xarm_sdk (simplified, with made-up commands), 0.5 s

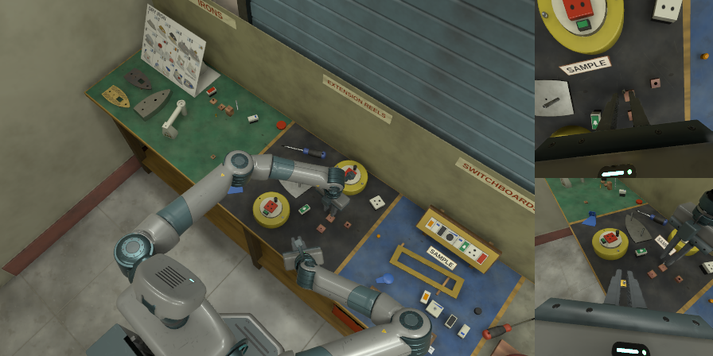R 517 26 133, 40 58 -71, 82 -57 -1, 12. L 725 42 47, 0 -1 -100, 0 -100 1, 24. Camera 105 -362 1657, 30 38 -88, 71 -70 -6
right.set_servo_cartesian([517.0, 26.5, 132.8, -179.5, -45.1, 54.7])
right.set_gripper_position(82)
left.set_servo_cartesian([725.5, 41.8, 46.5, 179.7, -0.1, -0.1])
left.set_gripper_position(158)

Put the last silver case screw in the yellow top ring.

right.set_servo_cartesian([517.0, 26.4, 132.8, -179.5, -45.1, 54.7])
left.set_servo_cartesian([725.3, 42.2, 29.7, 179.7, -0.1, -0.1])
